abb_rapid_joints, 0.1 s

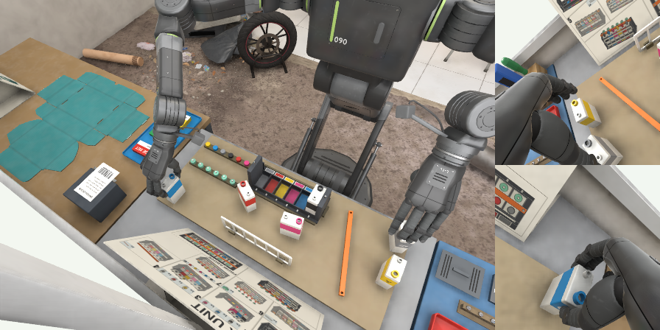R joints 89 50 -107 86 60 -45 53, 590 -298 82, 0 0 -100, 100 -2 0, 48, tips 15 15 124, 24 79 125, 6 78 125, -10 40 64, -21 40 58. L joints 95 71 -92 131 59 -72 65, 417 259 200, 0 0 -100, -100 0 0, 96, tips 15 12 123, 21 -106 124, 4 -106 125, -13 -107 122, -28 -104 102. Torso joints 324. Base. Camera 787 156 772, -44 -35 -83, -53 84 -8
T_ROB_R: MoveAbsJ [89.4,50.2,-106.5,85.8,59.6,-45.5,53.3], vmax, fine, tool0;
T_ROB_R: g_MoveTo 48.0;
T_ROB_R: Set_thumb [14.9,15.4,124.1];
T_ROB_R: Set_index [23.7,78.5,125.2];
T_ROB_R: Set_middle [6.1,78.3,125.2];
T_ROB_R: Set_ring [-10.3,40.4,63.7];
T_ROB_R: Set_little [-21.2,39.6,58.0];
T_ROB_L: MoveAbsJ [95.2,70.9,-92.2,130.7,58.9,-72.5,64.9], vmax, fine, tool0;
T_ROB_L: g_MoveTo 96.0;
T_ROB_L: Set_thumb [15.1,12.0,123.1];
T_ROB_L: Set_index [21.1,-105.7,124.2];
T_ROB_L: Set_middle [4.0,-106.2,125.3];
T_ROB_L: Set_ring [-12.5,-106.9,121.6];
T_ROB_L: Set_little [-28.1,-104.4,102.2];
Set_torso [323.9];
Set_base [0.0,0.0,0.0];

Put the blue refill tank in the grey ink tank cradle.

T_ROB_R: MoveAbsJ [90.1,50.5,-106.2,86.3,60.2,-46.2,53.0], vmax, fine, tool0;
T_ROB_R: g_MoveTo 33.0;
T_ROB_R: Set_thumb [17.4,47.8,116.2];
T_ROB_R: Set_index [22.5,60.9,122.4];
T_ROB_R: Set_middle [6.2,60.3,120.7];
T_ROB_R: Set_ring [-10.3,40.4,60.7];
T_ROB_R: Set_little [-20.6,39.9,56.5];
Set_base [-0.1,0.1,0.0];
